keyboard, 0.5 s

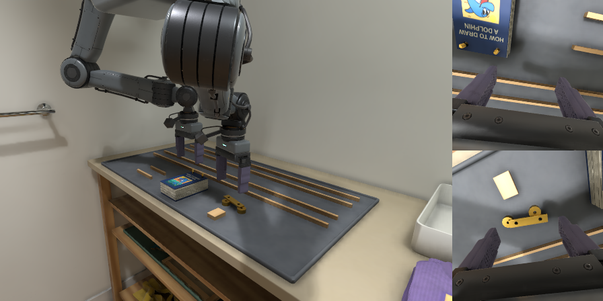R 20 292 694, 0 100 0, -55 0 84, 94. L -123 286 899, 1 100 0, -70 0 72, 94. Base. Camera 372, 0 28 96, 100 -1 0

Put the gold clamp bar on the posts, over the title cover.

R> d3 f14 w1
